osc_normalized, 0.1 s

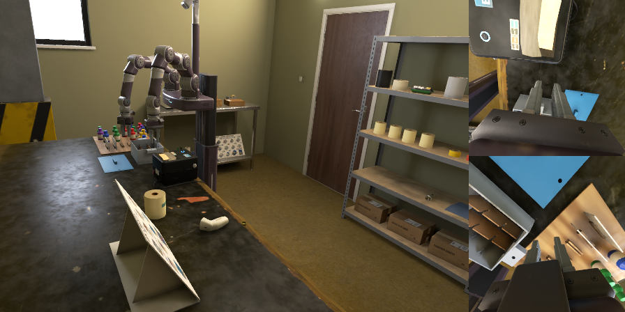R 433 -27 1012, 1 1 -100, 81 -58 0, 30. L 358 396 1081, 0 0 -100, 100 -1 0, 22. Base. Camera 833 2115 1622, -48 -81 -33, -87 49 5

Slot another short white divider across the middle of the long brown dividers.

[0.044, -0.092, 0.000, 0.004, -0.005, 0.116, 0.37, 0.000, 0.000, 0.000, 0.000, 0.000, 0.000, 0.53, 0.000, 0.000, 0.000]
